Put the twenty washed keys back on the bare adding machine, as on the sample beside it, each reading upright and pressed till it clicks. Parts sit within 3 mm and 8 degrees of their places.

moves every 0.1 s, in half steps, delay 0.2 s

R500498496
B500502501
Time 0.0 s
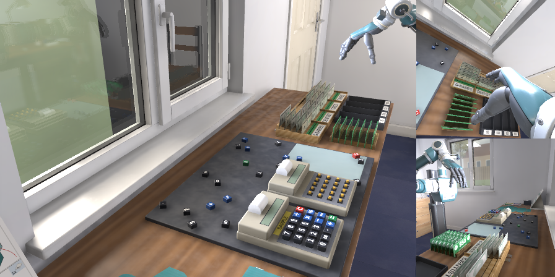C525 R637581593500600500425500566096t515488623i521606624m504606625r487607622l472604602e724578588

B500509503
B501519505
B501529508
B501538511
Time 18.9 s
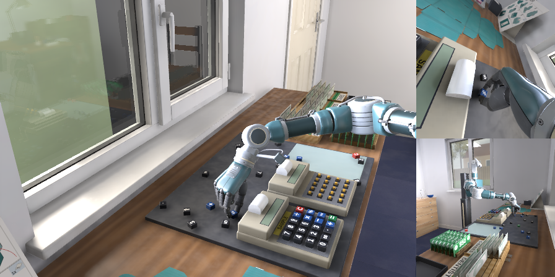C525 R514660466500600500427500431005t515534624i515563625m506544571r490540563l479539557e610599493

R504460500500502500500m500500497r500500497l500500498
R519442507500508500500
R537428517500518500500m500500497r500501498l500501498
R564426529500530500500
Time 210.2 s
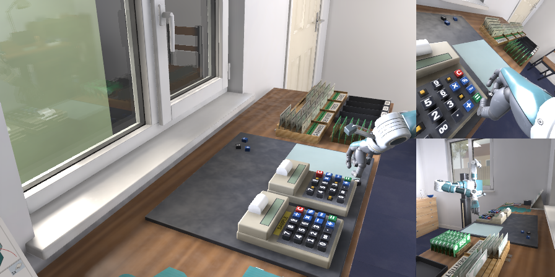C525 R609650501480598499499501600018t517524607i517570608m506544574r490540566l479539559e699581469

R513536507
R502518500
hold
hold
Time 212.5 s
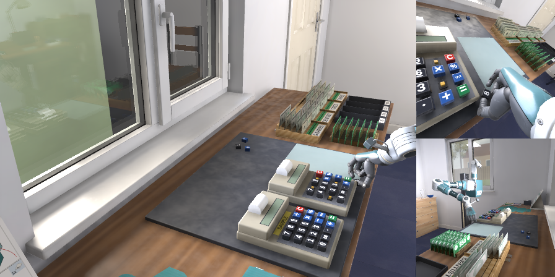C525 R615663507474597495480500598018t517524607i517570608m506544574r490540566l479539559e704579463

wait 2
Rt500502500i500498500
Rt501505500i501495500
hold
Ri501495500
Rt500502500i500495500
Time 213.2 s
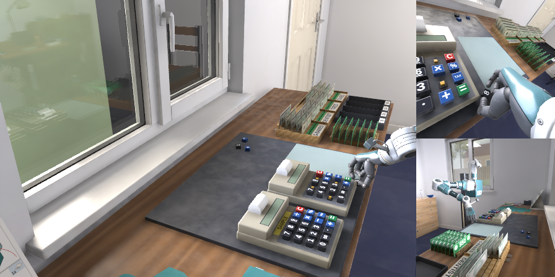C525 R616663506474597495480500598012t517528607i518566608m506544574r490540566l479539559e704579463

Ri500495500
Rt500502500i500495500
Rt500503500i501495500
Rt500500499i500499499
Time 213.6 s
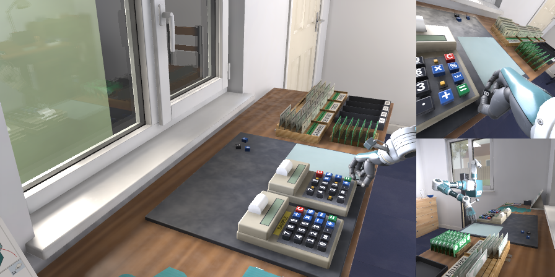C525 R616663507474597495480500598008t517530607i518561608m506544574r490540566l479539559e704579463

Rt500502498i500497498r500500499l500500499
Rt501505497i501495497m500500497r500500497l500500497
Rt501506497i501494497
Rm500500497r500500497l501500497
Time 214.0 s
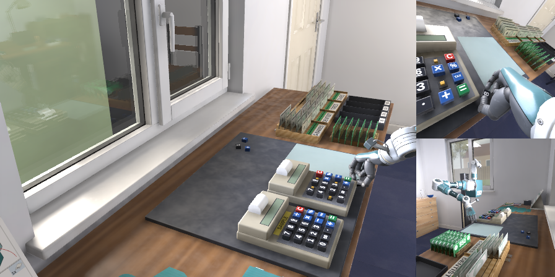C525 R616663506475597495480500598007t517530607i518561608m506544574r490540566l479539559e704579463

R498496500m500500497r500500497l501501498
R498488500t499505497m500500497l501501498
R500472498m500500497r500500497l500500498
R498456496500502500500
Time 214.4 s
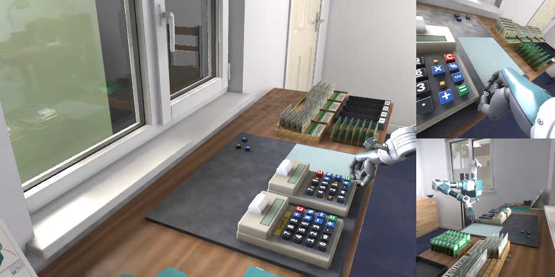C525 R616662507474597495480500598007t518531607i518561608m506544569r490540562l479540555e704579463

R481438489500516500500m500500497r500501497l500500498
R460426481500530500500
R427434468500540500500
R398454456500542500500m500501498r500501498l500501498
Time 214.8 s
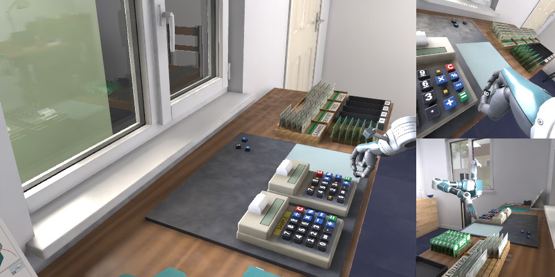C525 R614652506474597497487500599007t518531607i518561608m506544566r490540558l479540553e705577461

R380474449500542500500
R376486448500542500500
R386500449500540498500m500500499r499502499l500501500
R400510454500540498500
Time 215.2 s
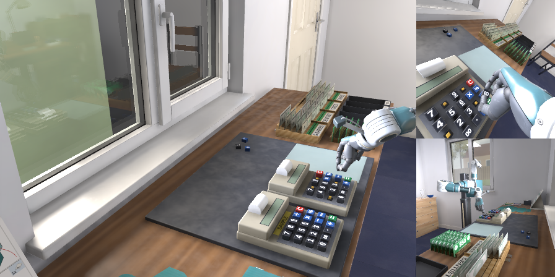C525 R591643496474596505520500598007t518531607i518561608m506545564r490541556l478541551e678584487

R431522465500536500500
R460532477502530500500e403514520
R485530489500518500500e452504508
R496520496500508500500e480502502
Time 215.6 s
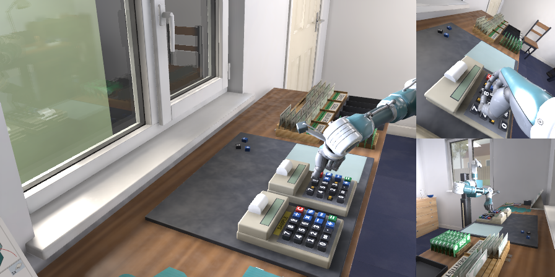C525 R576646489476597511542500591007t518531607i518561608m506545563r490543556l478542551e651587497

R500508498
hold
hold
hold
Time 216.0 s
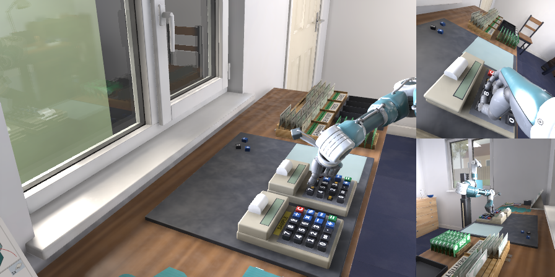C525 R575650489477597512547500588007t518531607i518561608m506545563r490543556l478542551e644588498

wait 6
R504498496
hold
hold
R500500498
hold
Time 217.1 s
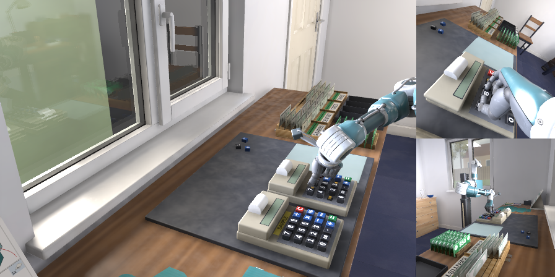C525 R575650489477597512547500588007t518531607i518561608m506545563r490543556l478542551e644588498

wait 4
R502500500502500506500
R502502500505498510500
R502504500505496508500
R502506498504498506500
R500508498
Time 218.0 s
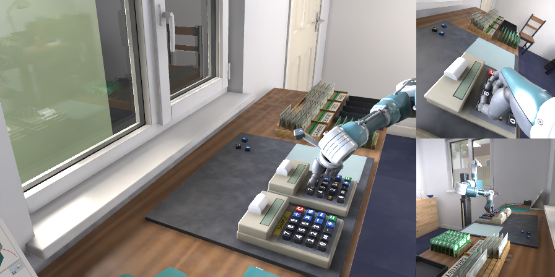C525 R575651489473595514546500589007t518531607i518561608m506545563r490543556l478542551e646588498

R500510496
R500508498
R500504498
hold
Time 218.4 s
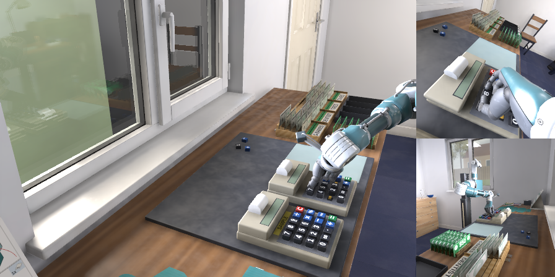C525 R575653489472595515546500589007t518531607i518561608m506545563r490543556l478542551e646589498

hold
R502500498
hold
hold
Rt499502499i501496498
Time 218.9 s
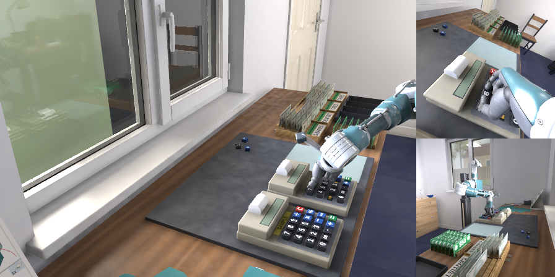C525 R575653489471595515546500589007t518531607i518561608m506545563r490543556l478542551e646589498

Rt499500500i500499500
Rt500499500i500501500
Rt500498500i500502500
Rt500497500i499503500
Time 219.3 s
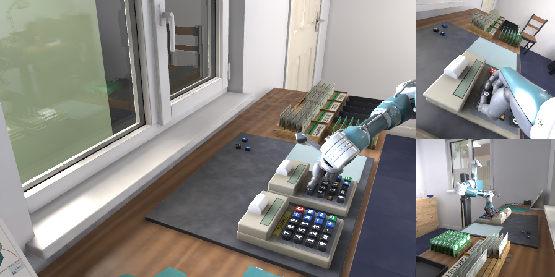C525 R575653489472595515546500589008t518530607i518561608m506545563r490543556l478542551e646589498

Rt499493501i499508500m500499505r500499502l500500502
Rt499495500m500500506r500498506l501498505
Rm500500506r500499504l501497505
Rt500500499m500500506l501498505
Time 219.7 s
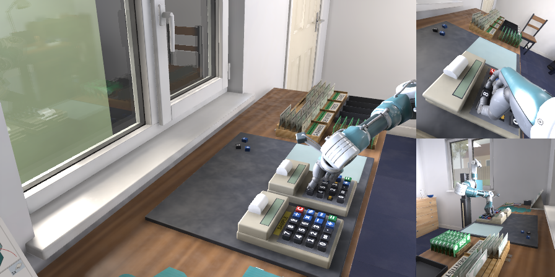C525 R575653489472595515546500589015t517525607i517567608m506544566r490542557l478542552e646589498

Rm500499505r501498503l500500503
R500494496r501498504l500500502
R500484496m500500502l500500502
R500472498r500500502
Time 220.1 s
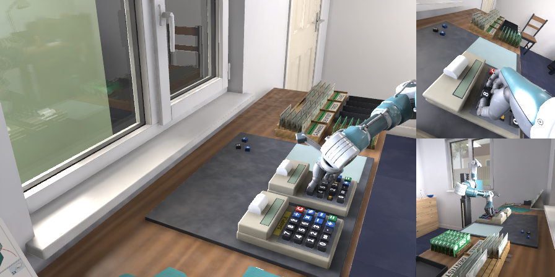C525 R575653489472595515546500589018t517524607i517570608m506543573r490540563l478540558e646589498

R502462498r499501502
R502448498
R500430498l501500500
R500430498
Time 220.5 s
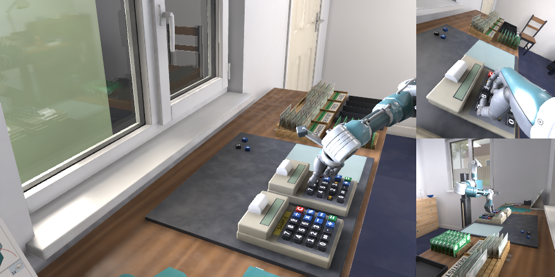C525 R575647489471595515546500589018t517524607i517570608m506544574r490540566l478539559e647588498

R500446498
R500468498
hold
hold
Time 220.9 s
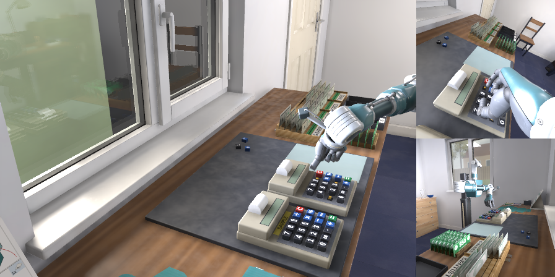C525 R575635489471595515546500589018t517524607i517570608m506544574r490540566l479539559e648585498

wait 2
R502498496
B499497501
B498492503
B496486506
